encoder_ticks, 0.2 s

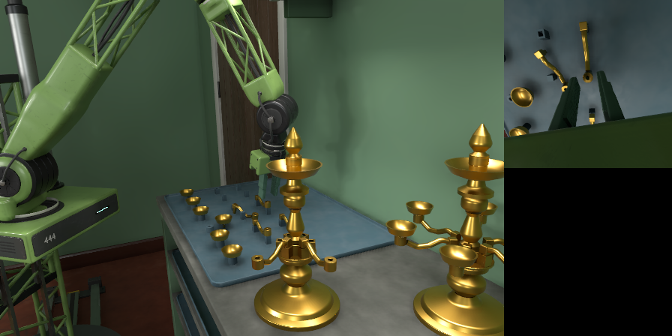R joints -15 36 118 22 36 -142, 679 218 817, -19 18 -97, 67 74 0, 29. Torso joints 538. Base. Camera 957 -773 1170, -30 92 -25, 95 30 -5
1880,2462,3391,2297,2455,434,29,538,0,0,2048

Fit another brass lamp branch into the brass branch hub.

1879,2466,3394,2303,2449,429,29,538,0,0,2048
